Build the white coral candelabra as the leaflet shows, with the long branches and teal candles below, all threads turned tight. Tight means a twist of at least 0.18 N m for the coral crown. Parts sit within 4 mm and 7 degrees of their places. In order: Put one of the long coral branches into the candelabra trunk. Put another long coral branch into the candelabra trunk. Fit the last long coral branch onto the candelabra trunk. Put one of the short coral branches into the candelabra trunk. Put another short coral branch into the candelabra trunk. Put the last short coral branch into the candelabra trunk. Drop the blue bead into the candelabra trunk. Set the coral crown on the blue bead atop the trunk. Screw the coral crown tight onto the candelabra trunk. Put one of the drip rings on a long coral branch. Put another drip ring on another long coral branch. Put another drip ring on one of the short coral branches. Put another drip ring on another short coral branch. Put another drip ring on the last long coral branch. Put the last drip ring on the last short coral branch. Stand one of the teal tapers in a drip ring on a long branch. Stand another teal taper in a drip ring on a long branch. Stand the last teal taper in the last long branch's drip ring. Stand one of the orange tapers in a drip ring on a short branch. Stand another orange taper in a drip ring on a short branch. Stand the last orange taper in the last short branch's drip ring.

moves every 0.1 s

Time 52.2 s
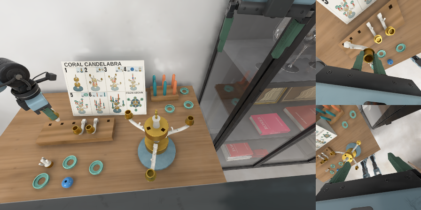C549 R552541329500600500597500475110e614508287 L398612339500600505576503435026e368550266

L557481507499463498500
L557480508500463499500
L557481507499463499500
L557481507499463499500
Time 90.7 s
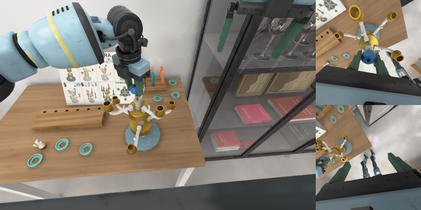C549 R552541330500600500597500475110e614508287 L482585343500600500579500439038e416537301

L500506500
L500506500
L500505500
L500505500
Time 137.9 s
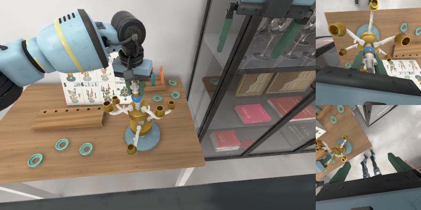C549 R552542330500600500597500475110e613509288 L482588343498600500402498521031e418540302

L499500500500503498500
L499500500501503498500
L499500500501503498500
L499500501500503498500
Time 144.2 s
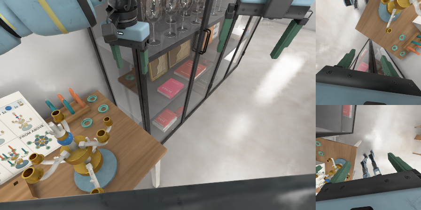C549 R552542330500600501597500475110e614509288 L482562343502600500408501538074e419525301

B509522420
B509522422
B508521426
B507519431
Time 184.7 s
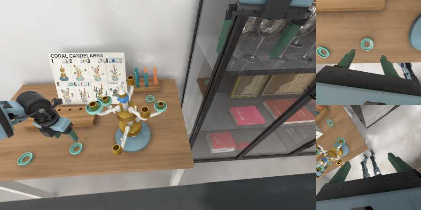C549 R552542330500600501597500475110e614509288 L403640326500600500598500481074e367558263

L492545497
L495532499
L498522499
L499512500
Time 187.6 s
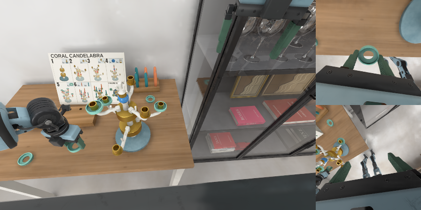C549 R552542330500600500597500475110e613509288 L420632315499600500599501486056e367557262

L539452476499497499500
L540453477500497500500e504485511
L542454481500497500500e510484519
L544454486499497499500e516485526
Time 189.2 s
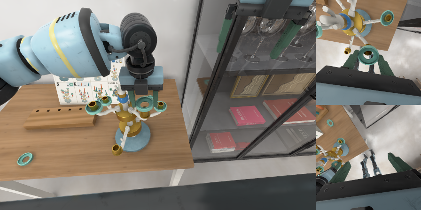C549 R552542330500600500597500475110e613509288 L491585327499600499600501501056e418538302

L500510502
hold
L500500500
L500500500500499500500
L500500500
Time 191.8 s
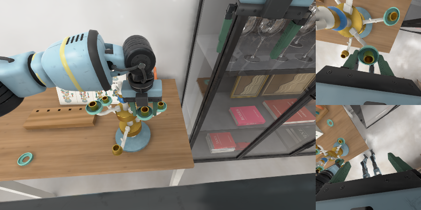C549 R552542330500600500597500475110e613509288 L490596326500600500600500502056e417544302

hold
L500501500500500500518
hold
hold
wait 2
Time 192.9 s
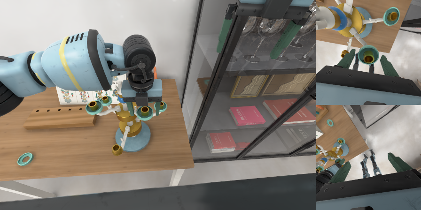C549 R552542330500600500597500475110e614509288 L490594326500600500600500502074e417544302

L498475500
L494466499e495479498
L479470498
L457482496
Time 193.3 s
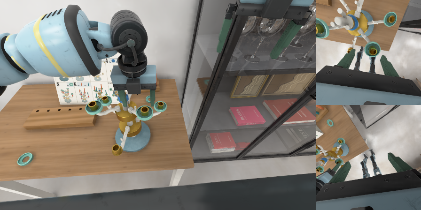C549 R552542330500600501597500475110e613509288 L484582326500600500600500502074e413537301

L439495494
L433502494
L433505493
L434506493
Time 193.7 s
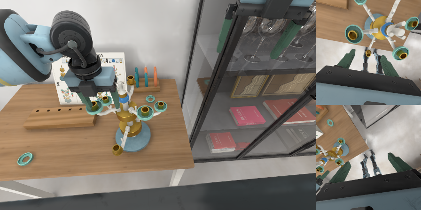C549 R552542330500600500597500475110e614509288 L459583323500600500600500502074e390538289

L435508494
L435512494e458505458
L435517494
L437520493
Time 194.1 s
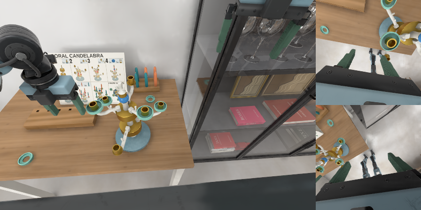C549 R552542330500600501597500475110e614509288 L428589321500600500600500502074e372541272

L438526493
L441529494
L443534495
L445538495
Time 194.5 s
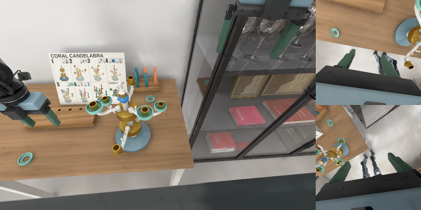C549 R552542330500600500597500475110e614509288 L402602319500600500600500502074e362546255

L447541495
L449543495
L451544495
L451545495e496504486
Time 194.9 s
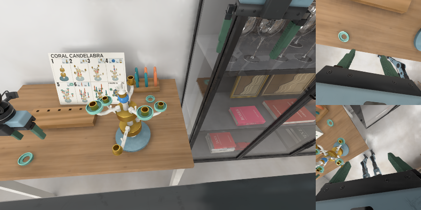C549 R552542330500600501597500475110e614509288 L381621317500600499600500502074e358550246

L450545495
L451544495
L451544495
L452544495
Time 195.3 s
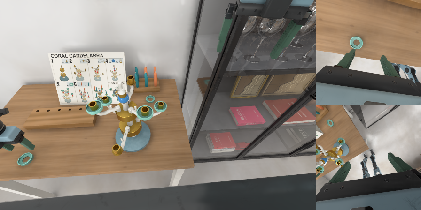C549 R552542330500600501597500475110e614509288 L359640315501600499600499502074e358554244

L458540495501501501500
L467535497
L479528499
L491521500
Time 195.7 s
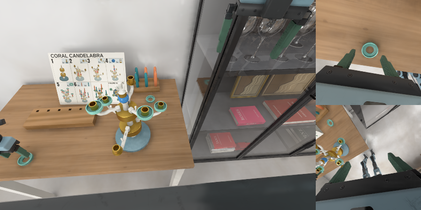C549 R552542330500600501597500475110e614509288 L347655314500600500600500501074e361560248

L497513500
L500506500
hold
hold
hold
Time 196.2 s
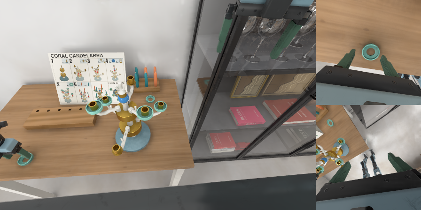C549 R552542330500600501597500475110e614509288 L347657314500600500600500502074e361562249

hold
L504508500
L507516499
L507518499499500500500
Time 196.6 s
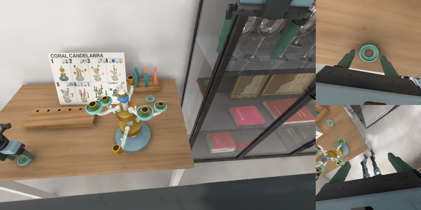C549 R552542330500600500597500475110e614509288 L349661314500600500600500502074e362563250

L503514500
L501508500
L500503500
hold
hold
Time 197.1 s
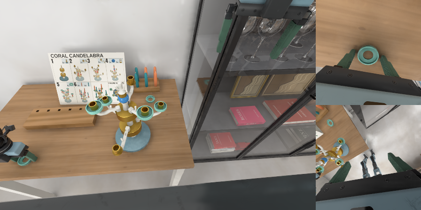C549 R552542330500600501597500475110e614509288 L349664314500600500600500502074e363566252

L500500500500500500476
hold
hold
hold
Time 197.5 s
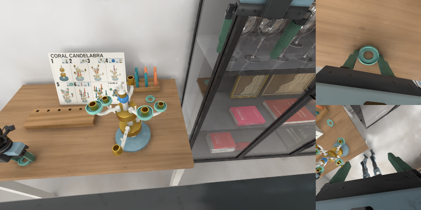C549 R552542330500600500597500475110e614509288 L349664314500600500600500502057e363566252

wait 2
L500498500
L501489500
L504479500
L515468500
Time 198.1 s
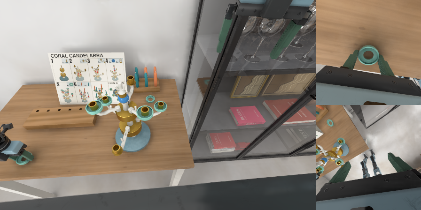C549 R552542330500600500597500475110e614509288 L350660314500600500600500502057e362563249

L528463499500501500500
L542465498500502499500
L552470496500503499500e495484492
L557472496500503499500
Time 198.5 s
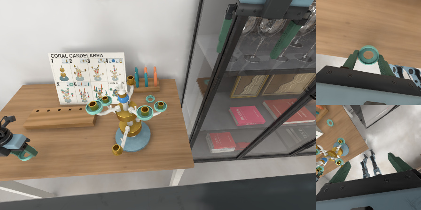C549 R552542330500600500597500475110e614509288 L366645313500600500600500499057e358555244

L558472497500503500500
L558474496499503500500
L558473497499503499500
L559474497499503499500
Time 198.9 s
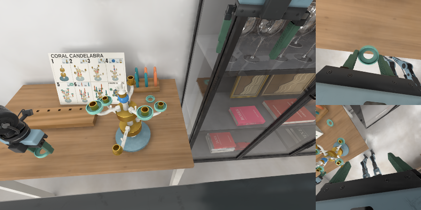C549 R552543331500600500597500475110e613509288 L391634311500600500600500495057e358553245

L559475497500503499500
L560477497500504499500e509499525
L559478497500504500500e512499531
L560480497500503500500e516501535
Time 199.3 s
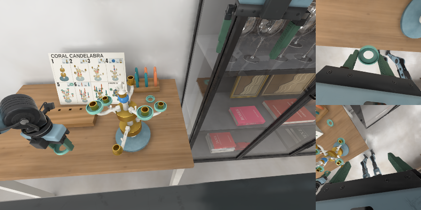C549 R552542331500600501597500475110e613509288 L416623309500600501599500489057e362553255

L560481496499503500500e520502538
L561481497500503499500e525501541
L561483496500503499500
L560483496500503500500
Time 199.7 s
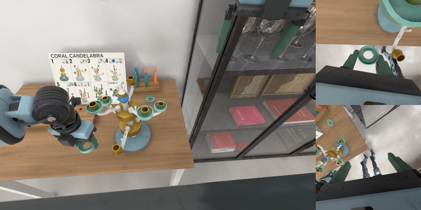C549 R552543330500600500597500475110e613509288 L442615307500600501599500485057e373554272

L557484497500503500500
L547492497
L536501498500502499500e527502523
L520509499
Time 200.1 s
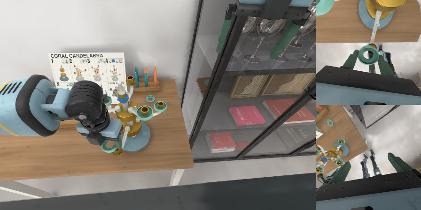C549 R552542330500600500597500475110e613509288 L462611305500600501598500481057e387555286

L507512500
L501509500
hold
hold
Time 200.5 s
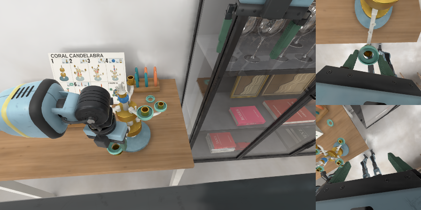C549 R552542330500600501597500475110e613509288 L464615305500600501598500481057e389556287

hold
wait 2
L499501500
L499504500
L499505499
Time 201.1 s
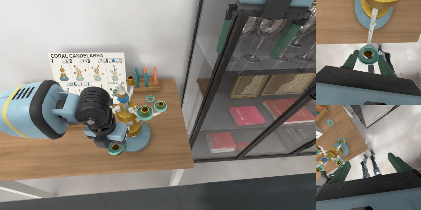C549 R552542330500600500597500475110e613509288 L464616305500600501598500481057e388557287

L499505500
L500504500
L500503500
L500503500
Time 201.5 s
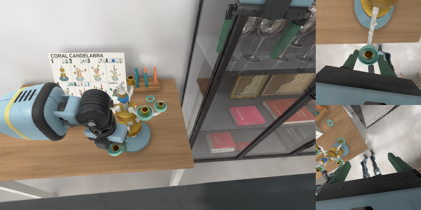C549 R552542330500600500597500475110e614509288 L464617305500600501598500481057e388558287

L500503500
L500504500
L500504500
L500505500
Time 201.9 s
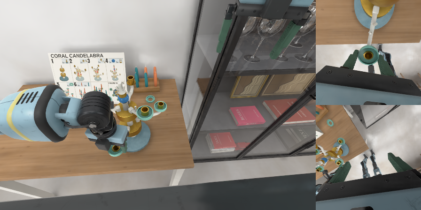C549 R552542330500600500597500475110e614509288 L464619305500600501598500481057e388559287

L500506500
L500506501
L500505501
L500505500
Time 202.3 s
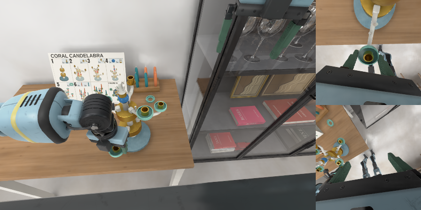C549 R552542330500600500597500475110e614509288 L464622306500600501598500481057e389560286

L500506500
L500506500
hold
hold
hold
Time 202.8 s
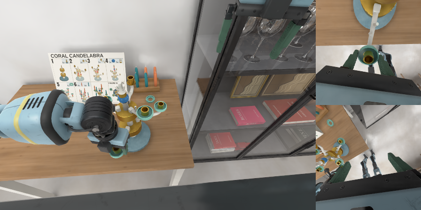C549 R552542330500600500597500475110e614509288 L464623306500600501598500481057e389561286

L500500500500500501518
hold
hold
hold
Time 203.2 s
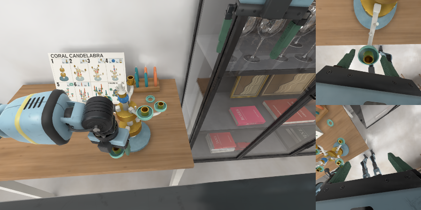C549 R552542330500600500597500475110e613509288 L464623306500600501598501481075e389561287

L500496500
L500488500
L500478500
L499470501
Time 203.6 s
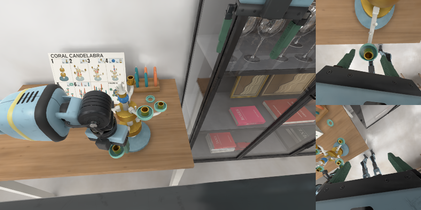C549 R552542330500600500597500475110e614509288 L464617306500600501598501481075e389559287

L492463503
L482457506499501500500e485474492
L471455509499502499500e478472485
L463456512500503500500
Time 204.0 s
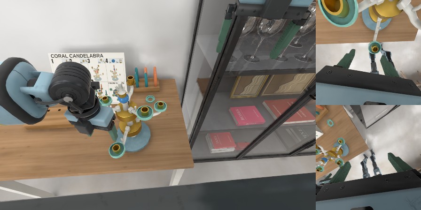C549 R552542330500600500597500475110e613509288 L455599309500600500598500479075e383548284

L458461515500503500500
L457463521500503500500
L458471529499503500500
L461481539499503501500
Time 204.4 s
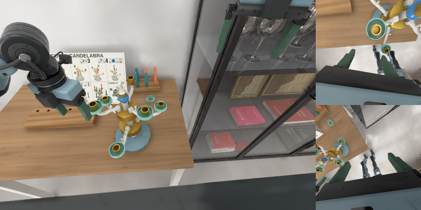C549 R552542330500600501597500475110e614509288 L437584319501600500597499474075e374542275

L466492546500503501500
L471501550501503501500
L477507546500503501500
L484509537500502501500e512499513
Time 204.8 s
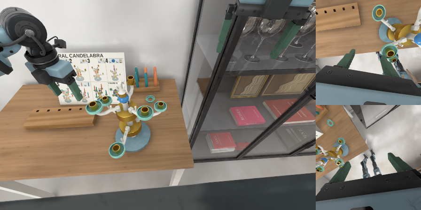C549 R552542330500600500597500475110e614509288 L426584338500600499595500470075e377541278

L490508528501502501500
L494506520
L496504512
L498503505500500500500
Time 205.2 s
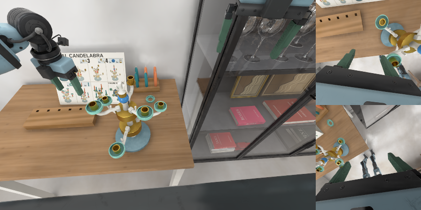C549 R552542330500600501597500475110e613509288 L423586346499600500595500469075e380541282

L500501501
hold
hold
L500500500
hold
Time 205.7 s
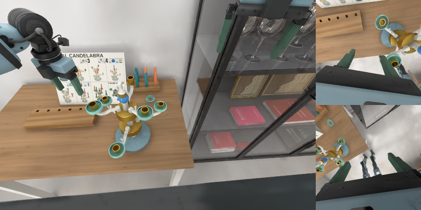C549 R552542330500600500597500475110e613509288 L423587346500600500595500469075e381541282

B501503495
B503507488
B506512478
B508516470
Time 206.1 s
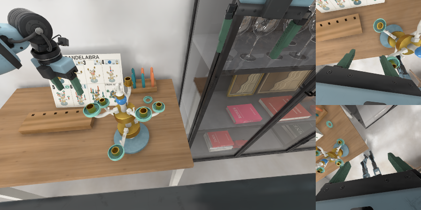C549 R552542330500600501597500475110e613509288 L423586346499600500595500469075e380541282

B511520462
B513525454
B514528448
B516531442
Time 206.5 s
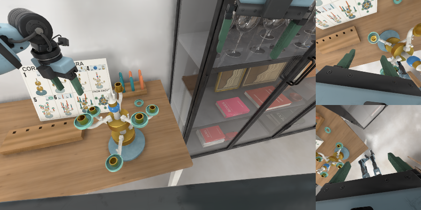C549 R552542330500600501597500475110e614509290 L423587346500600500595500469075e381541279

B518533438
B519535434
B519536432
B520536431
